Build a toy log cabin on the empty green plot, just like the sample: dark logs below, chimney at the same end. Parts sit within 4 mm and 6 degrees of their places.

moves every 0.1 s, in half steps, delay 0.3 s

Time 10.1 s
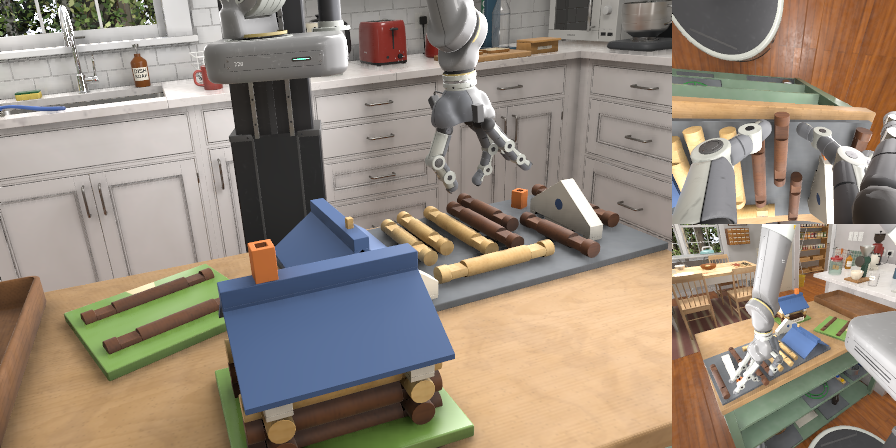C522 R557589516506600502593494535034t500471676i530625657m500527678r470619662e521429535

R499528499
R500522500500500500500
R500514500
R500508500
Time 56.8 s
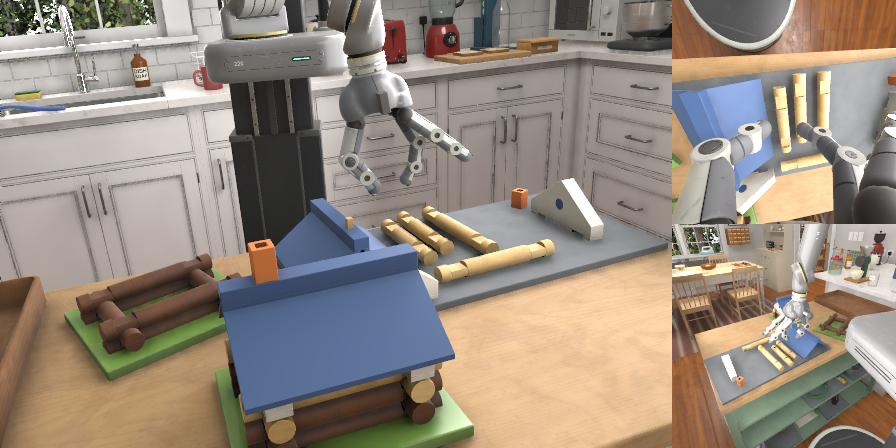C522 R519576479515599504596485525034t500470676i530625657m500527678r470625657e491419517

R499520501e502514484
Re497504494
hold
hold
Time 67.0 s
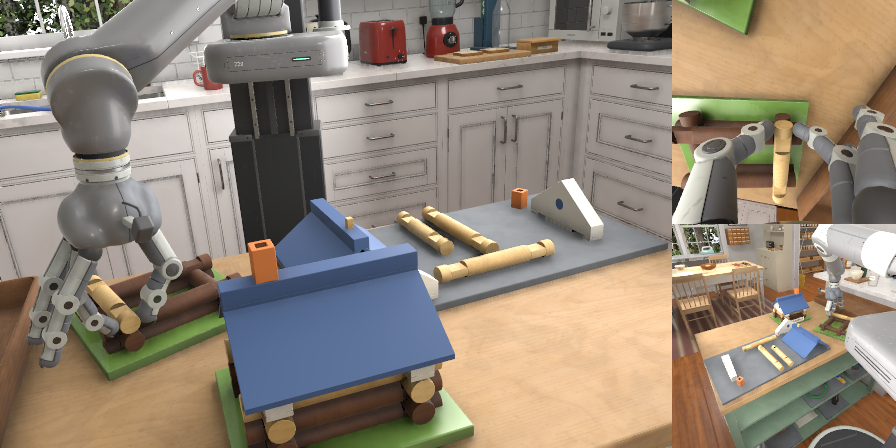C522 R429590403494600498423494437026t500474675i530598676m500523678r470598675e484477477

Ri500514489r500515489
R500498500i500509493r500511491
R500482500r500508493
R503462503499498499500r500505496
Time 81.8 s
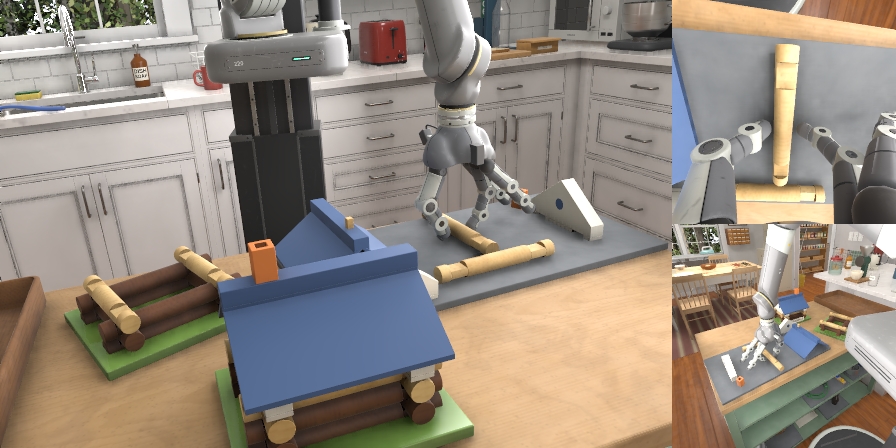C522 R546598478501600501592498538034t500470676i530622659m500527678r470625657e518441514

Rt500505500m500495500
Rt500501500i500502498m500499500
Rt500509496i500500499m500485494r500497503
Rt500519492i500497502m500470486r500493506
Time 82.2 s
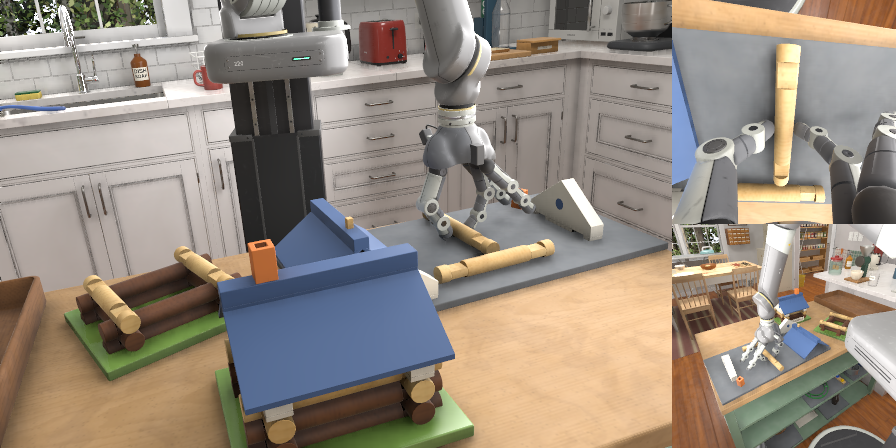C522 R546598478501600501592498538024t500475676i530622659m500522678r470625657e518441514

Rt500526487i500494505m500460478
Rt500525488i500494505m500461479r500492506
R500490500t500526488i500495504r500492506
R500472500t500525489i500495503m500461479r500492506e498480518
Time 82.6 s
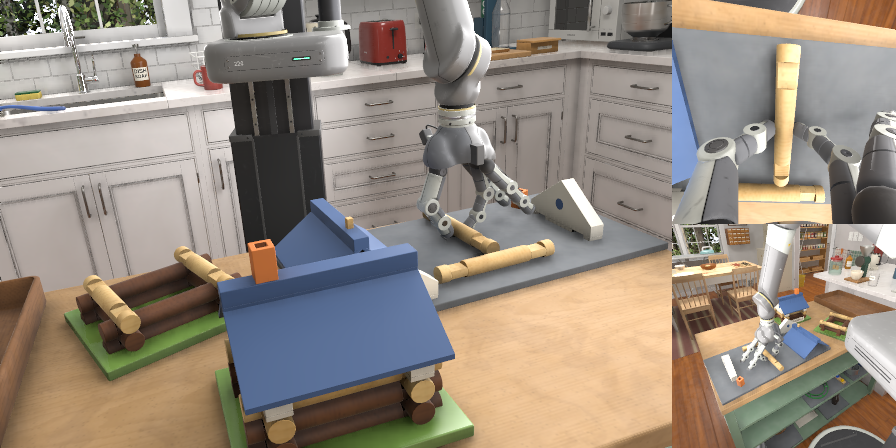C522 R546598478501600501592498538020t500477675i530618662m500520678r470622659e518441514

R493448498500502500500i500496503r500492505
R482424495500506500500r500492505
R462418489500512500500i500501499r500492505
R438426479500518500500r500492505
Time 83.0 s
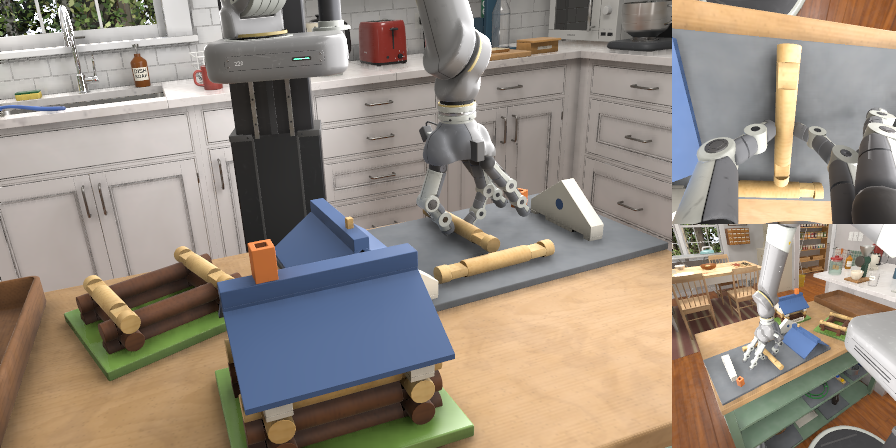C522 R546595478502600501592498538018t500478675i530610669m500520677r470613666e518439516

R421440473500524500500r500492504
R409454469501528501500
R403466469501528501500
R400476469501530501500r500496502e459480495
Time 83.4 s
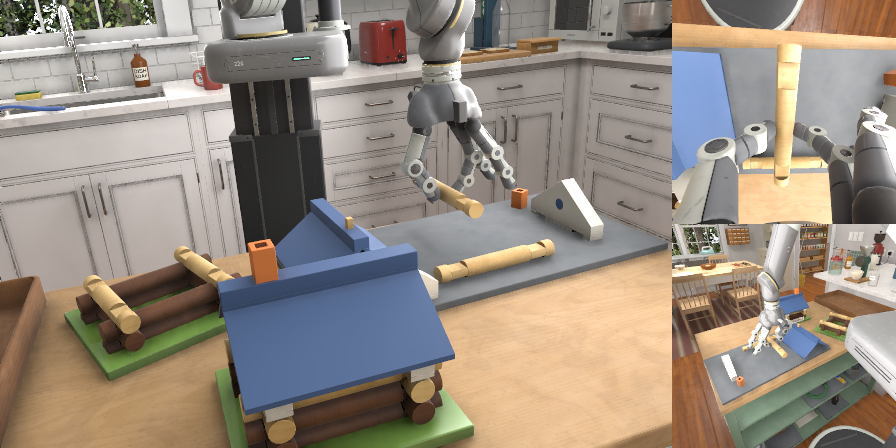C522 R538579476502600500595498530018t500478675i530605672m500520677r470603672e508426521

R399482467501530501500e463486494
R399486467499530501500
R399492467499530501500
R397494466501530501500
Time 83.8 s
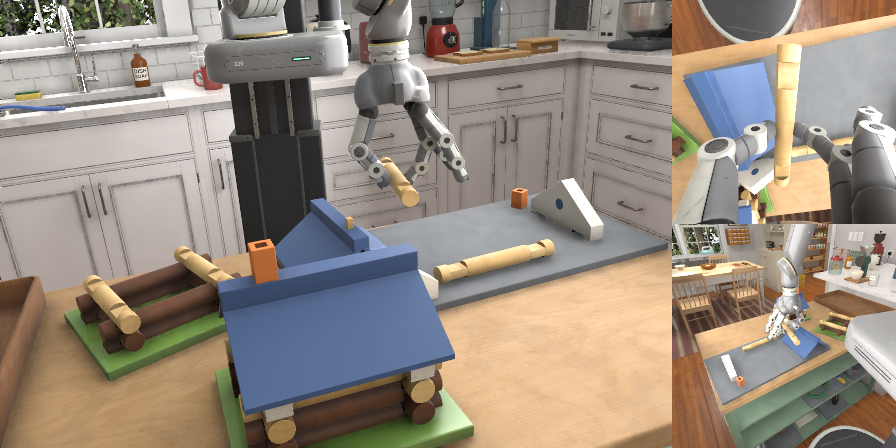C522 R517570469502600500600498508018t500478675i530603673m500520677r470597675e497419520

R397496466501530501500
R397498466500530500500
R399500467500530500500e468506475
R399502467499530501500
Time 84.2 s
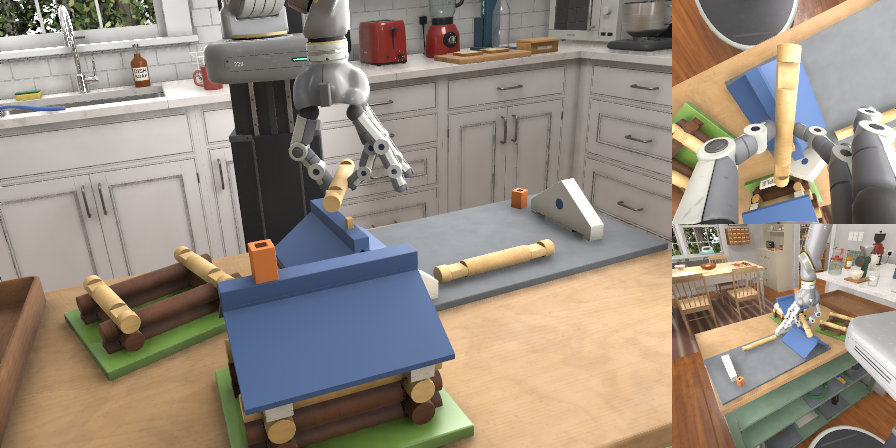C522 R494568461502600500599498485018t500478675i530603673m500520677r470595677e487417517

R399504467499532501500
R397504466499532501500
R399504467500530500500
R399508467500530500500
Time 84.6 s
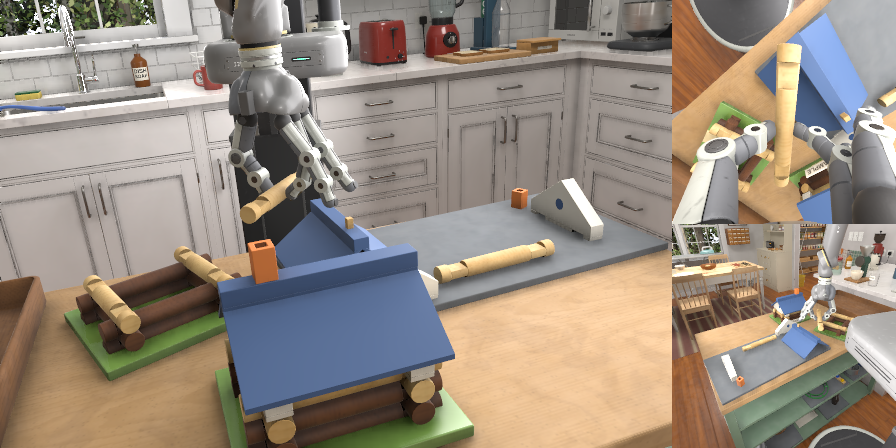C522 R469568453502600499591498459018t500478675i530603673m500520677r470595677e477419509

R399512467499530501500e467528463
R400516469499530501500e468532461
R404524470499528501500
R416534473500524500500
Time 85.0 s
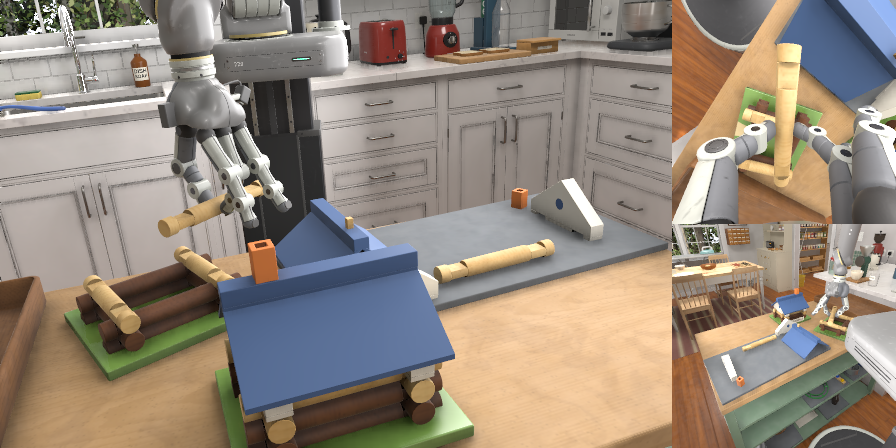C522 R449569446502600499581498441018t500478675i530603673m500520677r470595677e470423504

R440538481500518500500
R470538490499510501500
R492528497
R500512500
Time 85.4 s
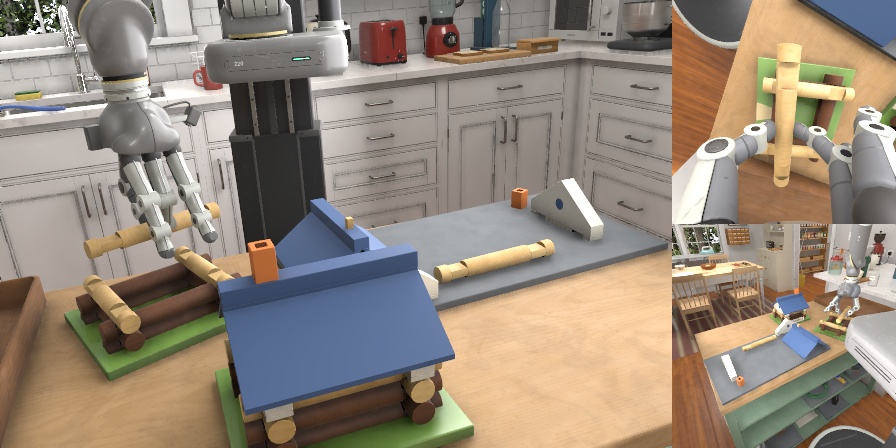C522 R428575440501600499566498425018t500478675i530603673m500520677r470595677e461431494

hold
hold
hold
hold
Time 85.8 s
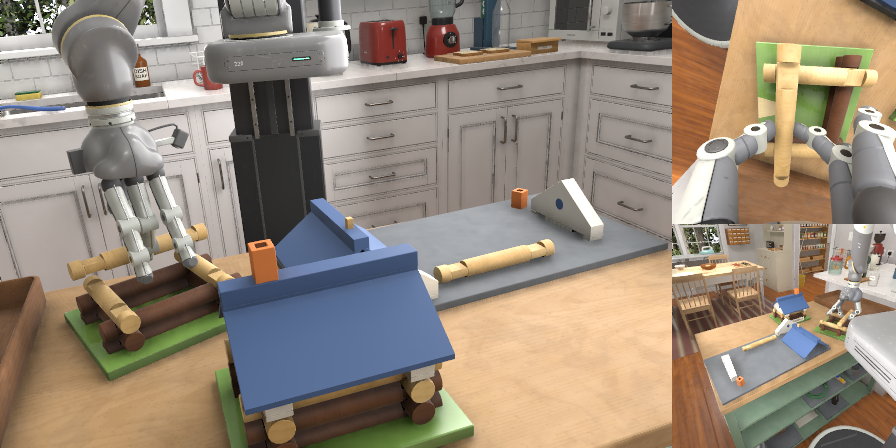C522 R424581438501600499563498422018t500478675i530603673m500520677r470594677e459436491

R499506501501500499500
R497512503
R499516501501500499500
R500518500
R500518500
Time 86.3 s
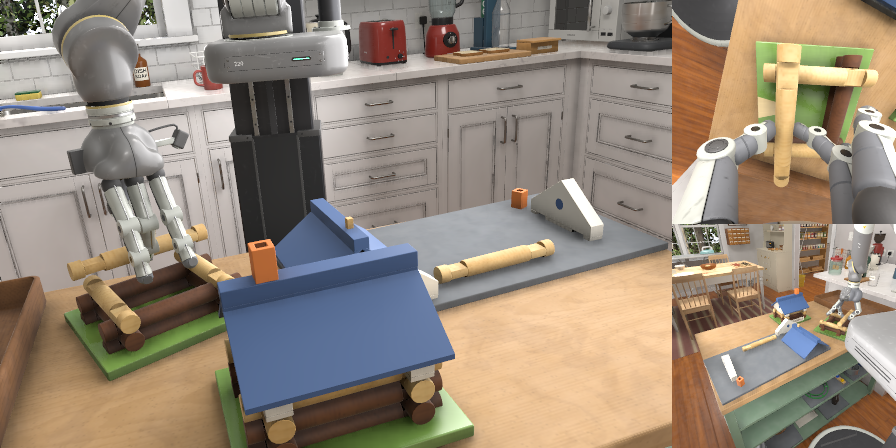C522 R424582438501600499563498422018t500478675i530603673m500520677r470594677e458436490

R500516500
R500512500
R500508500
hold
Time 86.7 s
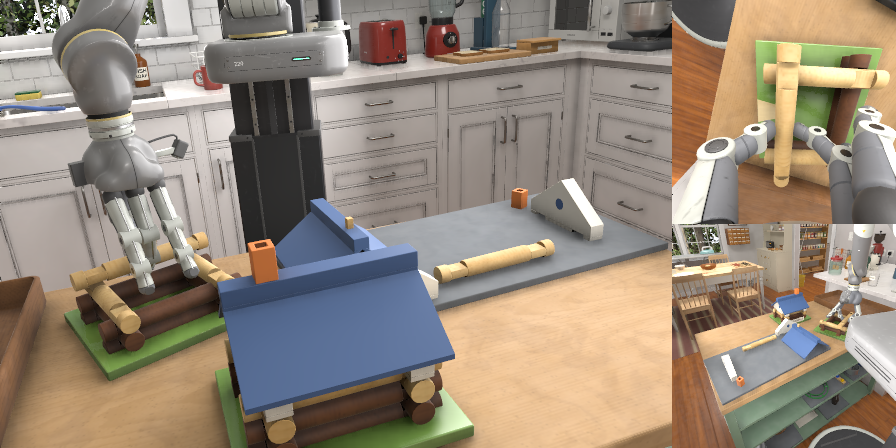C522 R423586439502600500563499422018t500478675i530603673m500520677r470594677e457439488

hold
Rt500519493i500504498m500469486
Rt500506498i500501499m500489496
Rt500499500i500499500m500501500
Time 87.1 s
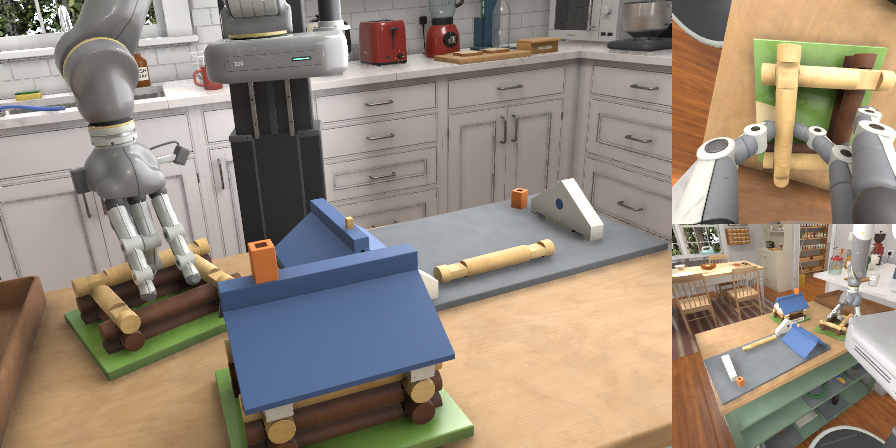C522 R423588438502600500563499422018t500478675i530603673m500520677r470594677e457440488

Rt500498500i500499501m500502500
Rt500497500m500503500
Rt500496500m500503500
Ri500502499m500504500r500504498
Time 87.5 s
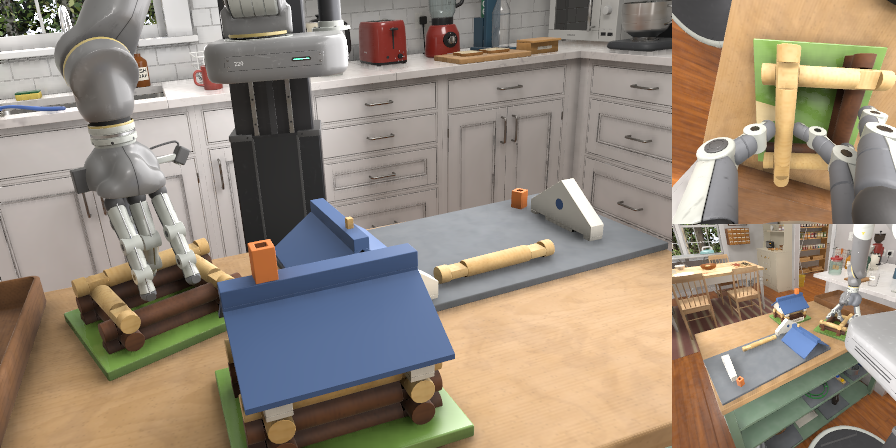C522 R423588438502600499563498422021t500477675i530603673m500521678r470594677e456440488

Ri500508495m500503500r500511494
Rt500498500i500511493r500517491
Rt500498500i500515489m500501500r500516490
R500498500i500511492r500516489
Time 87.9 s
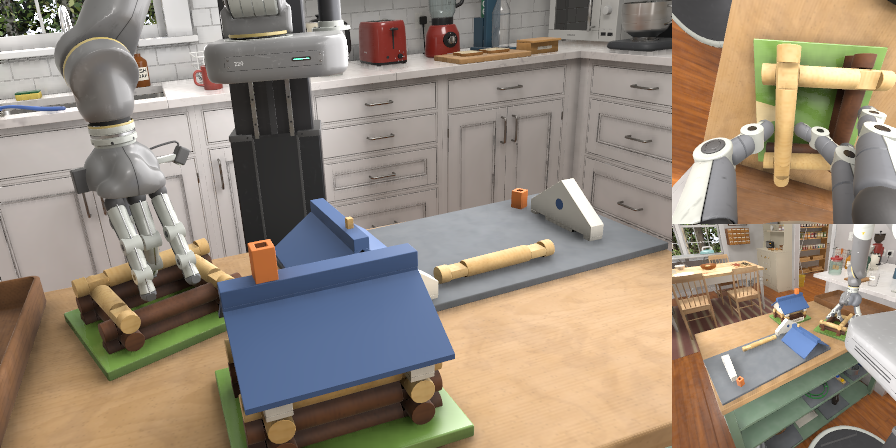C522 R423588438502600499563499422028t500473675i530604673m500525678r470595676e456440488

R500482500i500509493r500513490
R504464501i500506495r500511492
R524446502500502500500r500506495e532466525
R552438502500504500500i500503497
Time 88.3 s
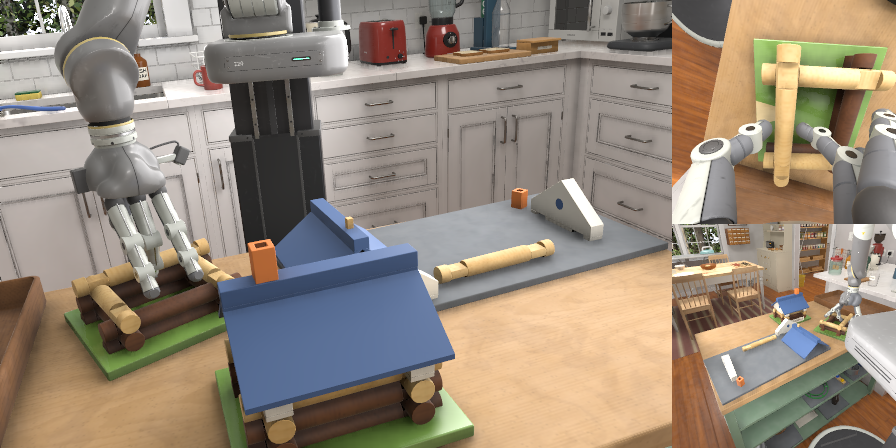C522 R423587438502600499563499422032t500471675i530618663m500527678r470613666e457440488

R581446503500506500500r500501499
R596462504501506501500i500502498r500503497
R602474505501506501500i500504497
R607482505501506499500
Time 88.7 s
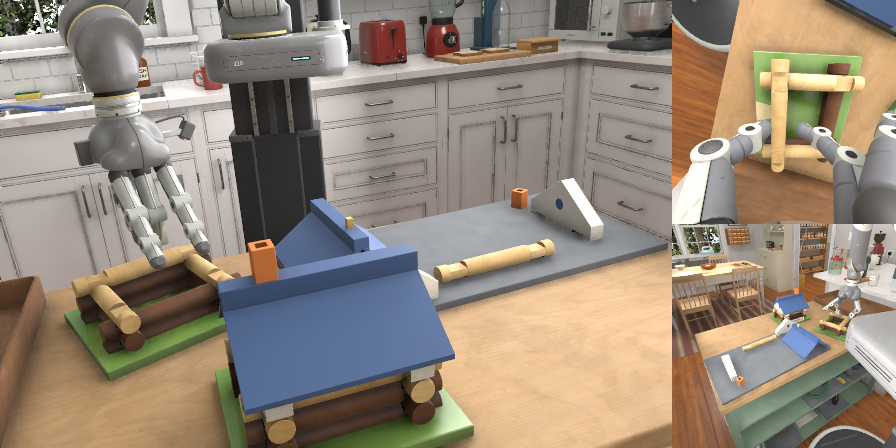C522 R429577439502600499562498421033t500471675i530623659m500527678r470622659e462432493

R606488506501508499500i500502498r500504496e565492527
R606490506500508500500e567498527
R609494506500506500500
R607496505500506500500
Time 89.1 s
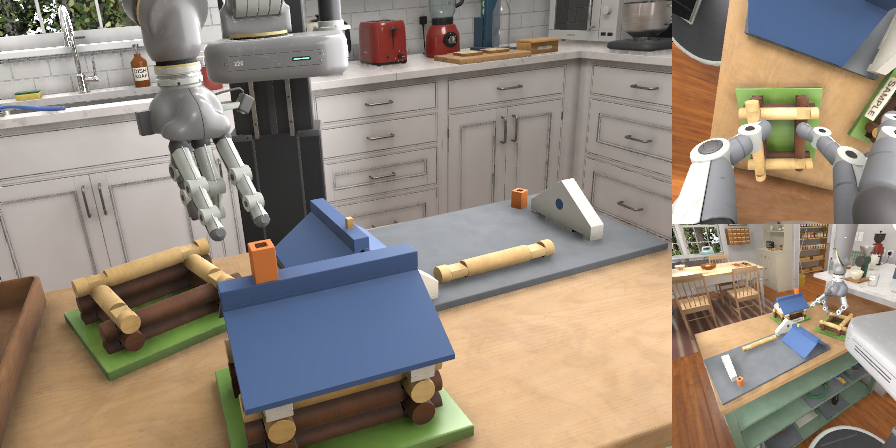C522 R451570440502600499558498418033t500471675i530624658m500527678r470622660e476427501

R607498505500506500500
R609498506500506500500
R607500508500506500500e559512526
R607502505500508500500e559516524
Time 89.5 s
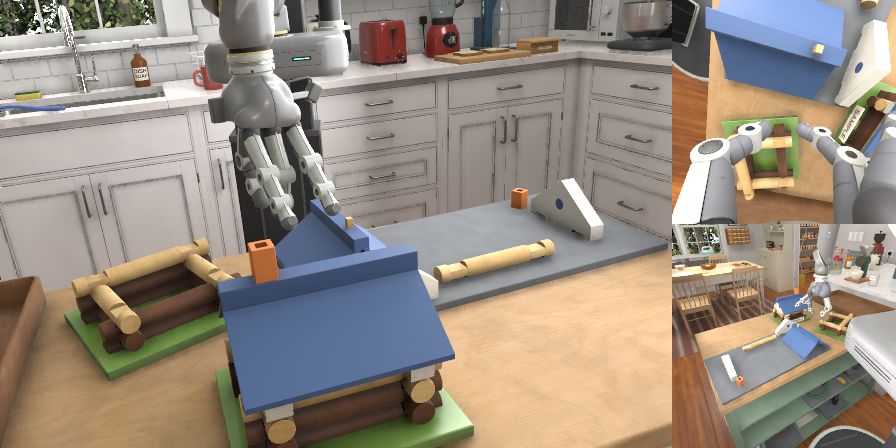C522 R475568441501600499553498415033t500471675i530625657m500527678r470622659e490426507

R606504506500508500500e555520522
R606504503499506499500e552522522
R607508505499506499500e551526521
R606510506500506500500e549530519
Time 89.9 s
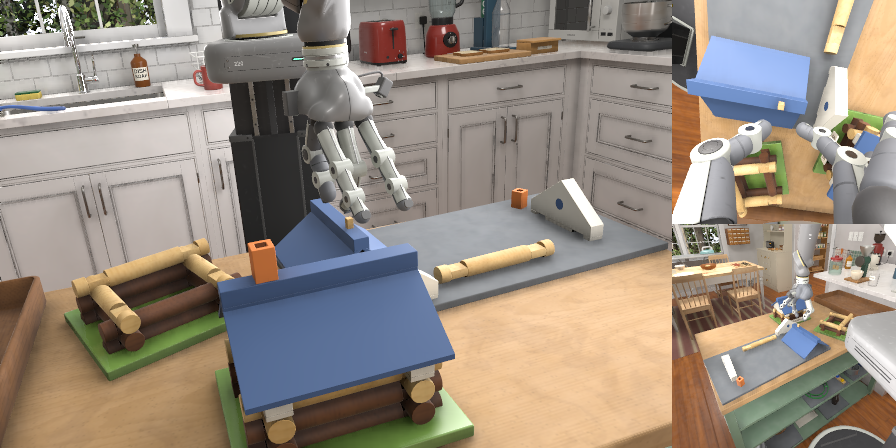C522 R499568443500600499548499412033t500471675i530625657m500527678r470622659e503429512

R606516506500506500500e551534518
R605520505499506499500e551540515
R602528505499508499500
R596538504499506499500
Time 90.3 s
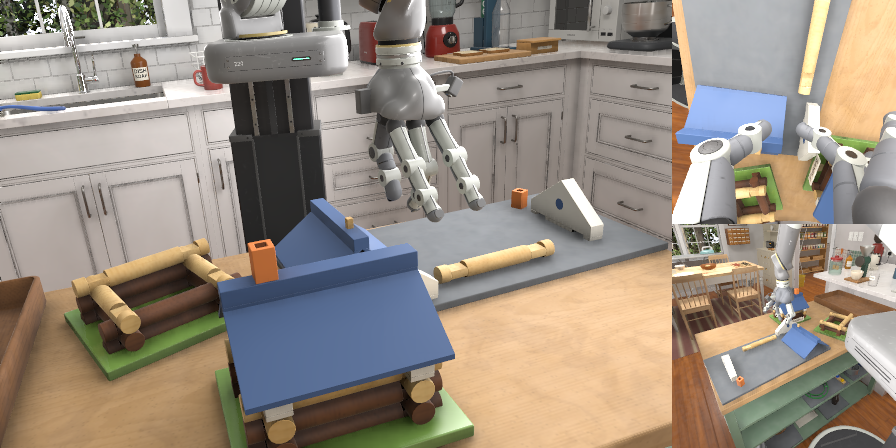C522 R523570444500600499543499410033t500471675i530625657m500527678r470622659e515435517

R582552504500504497500
R559562504500504497500
R532558502
R511544500
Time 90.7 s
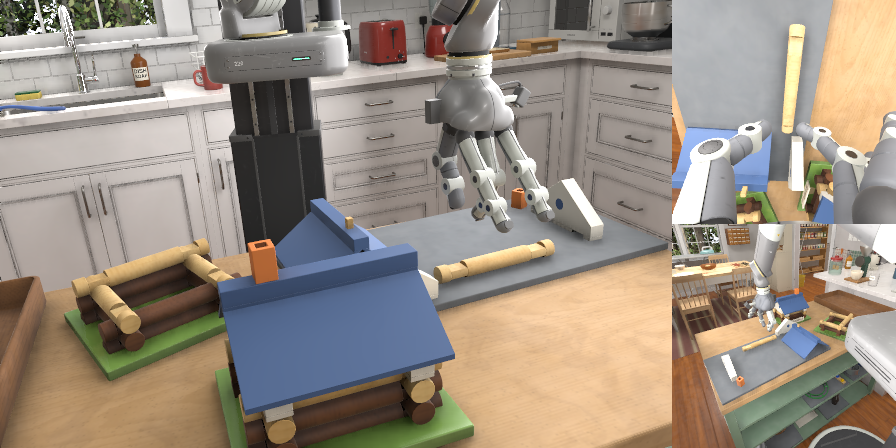C522 R546576445500600498538499408033t500471675i530625657m500527678r470622659e526445520

R499522499499500499500
hold
hold
hold
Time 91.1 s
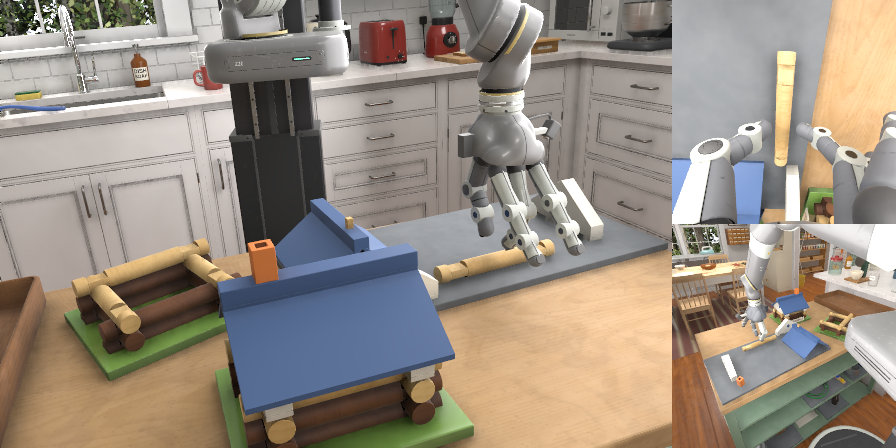C522 R555589445500600499537499407033t500471675i530625657m500527678r470622659e531456518

R500514500
R500528500
R499532501
R497528500
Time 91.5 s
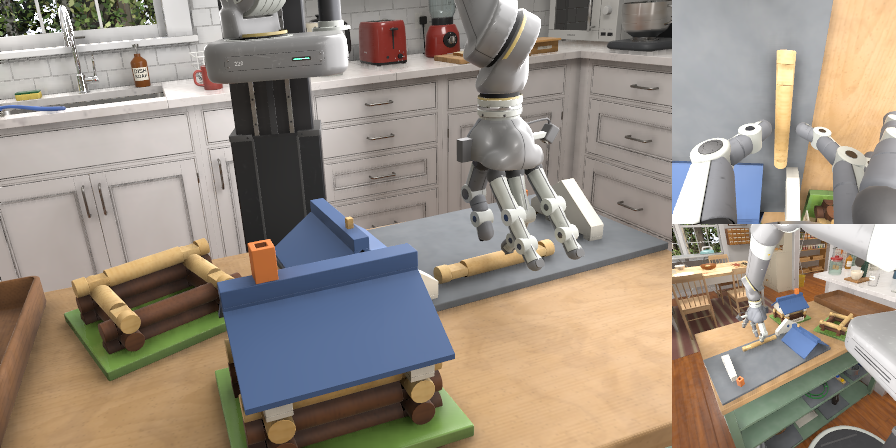C522 R555589445501600498537498407033t500471675i530625657m500527678r470622659e531456518

R497522500
R500514500
R501506499e507508504
R500502500e507506507
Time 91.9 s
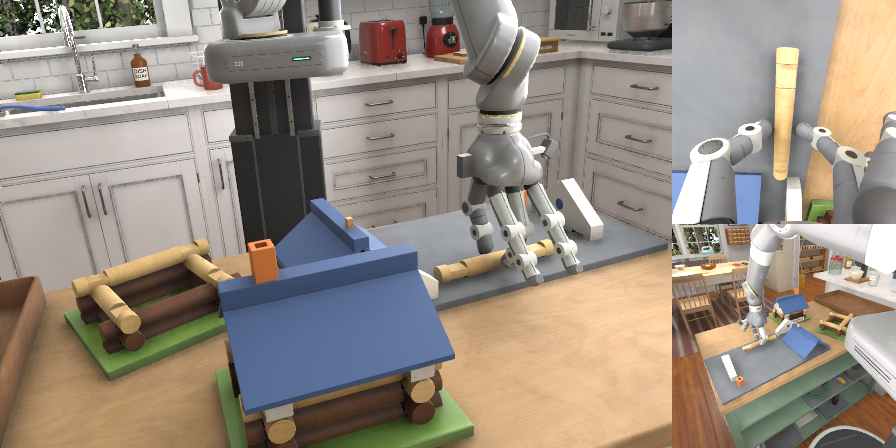C522 R555596445501600499537499407033t500471675i530625657m500527678r470622659e531460516

Re501502501
hold
Rt500503500m500496500r500503497
hold
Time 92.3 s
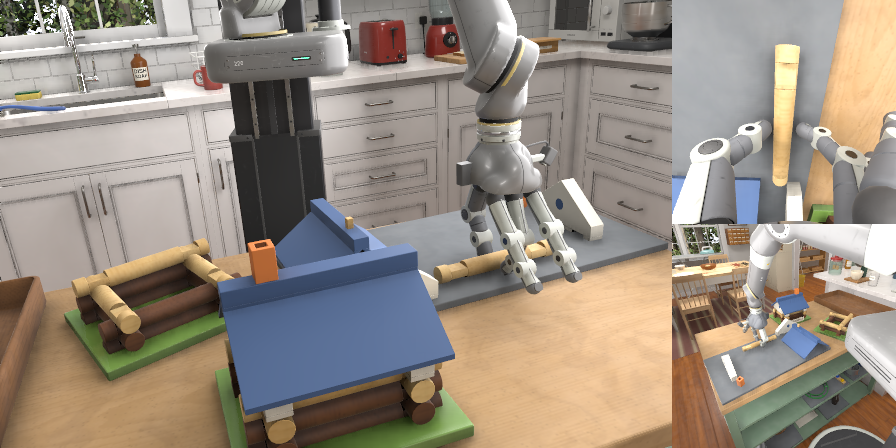C522 R555598445501600498537498407033t500471675i530625657m500527678r470622659e532462516

Rt500504500m500496500
Rt500504500m500496500r500503497
Rm500496500
Rt500504500m500496500
